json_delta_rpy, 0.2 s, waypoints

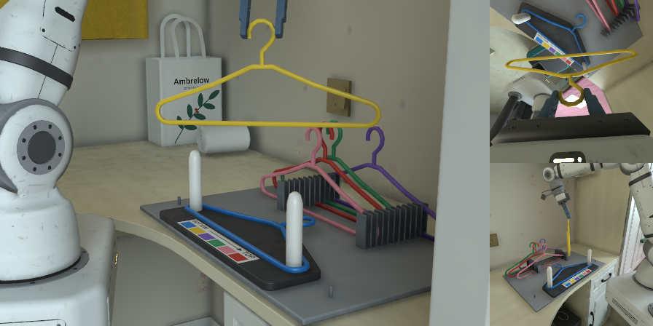R 422 281 383, -14 -38 -91, 92 -39 2, 49. Base. Camera 225 -839 413, 14 96 -22, 99 -15 0

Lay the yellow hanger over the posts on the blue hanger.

{"arm": {"position": {"x": -30.6, "y": -7.3, "z": -7.1}, "rotation": {"roll": 1.0, "pitch": 0.0, "yaw": -22.0}, "grip": 0.36}}
